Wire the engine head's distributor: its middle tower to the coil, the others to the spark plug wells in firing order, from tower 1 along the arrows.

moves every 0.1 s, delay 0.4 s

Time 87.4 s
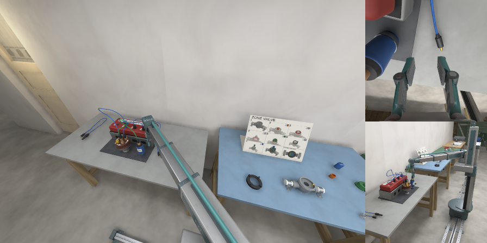C539 R441694415501599485600500506040e453636402

R501503500
hold
hold
R500510494500499500500
R500522487500497500500
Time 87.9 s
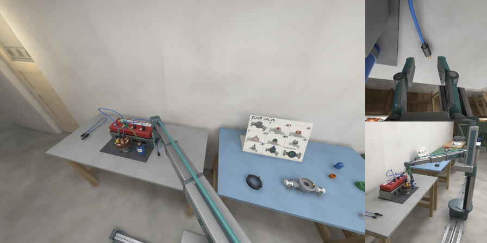C539 R448704420503594467600500510040e458648417

R501534482500496500500
R501539482500496500500
R501535488
R500525494500499500460
R500513498
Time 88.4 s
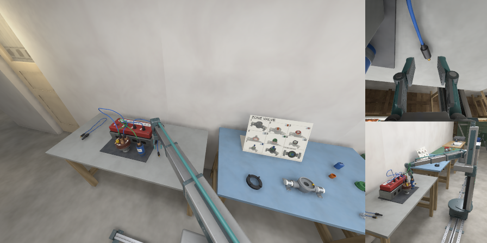C539 R448709417504594467599500512040e458651415

R500505499
hold
hold
hold
hold
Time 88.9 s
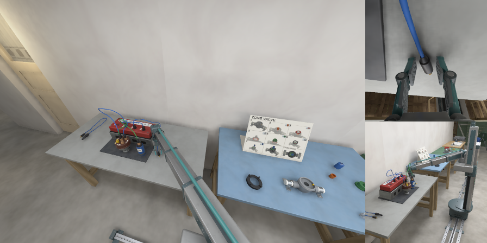C539 R449720413505594467599500515030e457662411

hold
R500499500
R498491499502501500500
R495480496504501500500
R488464489509504501500
R481454482515506502500
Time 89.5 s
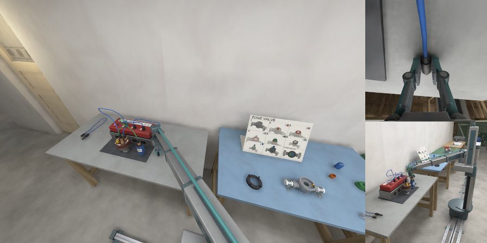C539 R449720413505594467599500515017e457662411

R474448476520508502500
R471447474522509501500
R468448473524509501500
R467450472525510500500
R466451471526510499500
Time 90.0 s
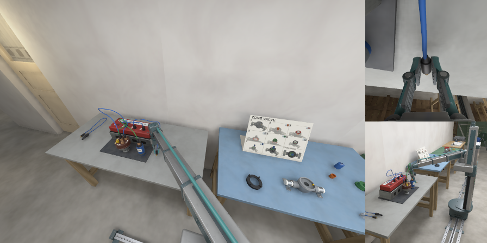C539 R445710410503597476599499511017e456652402

R465451472526510498500
R463452473527510498500
R461454475527510497500
R457457479528510496500
R453461486529510495500
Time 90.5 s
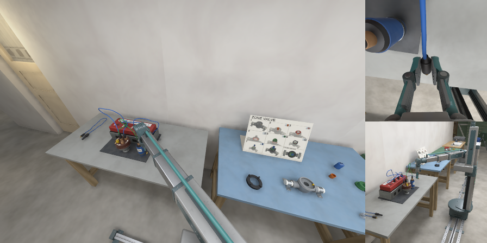C539 R432687398501599512600499496017e446630372

R449470498529510493500
R447480511529511492500
R446493524528510492500
R446503533527510491500
R448511539525509491500
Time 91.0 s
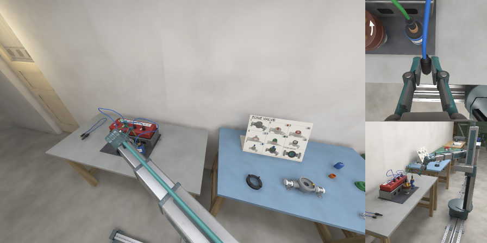C539 R414667388510586550598500480017e427620343

R451515541523508491500
R459519541520507492500
R467522537517506493500
R479521528511504495500
R489517518507502497500
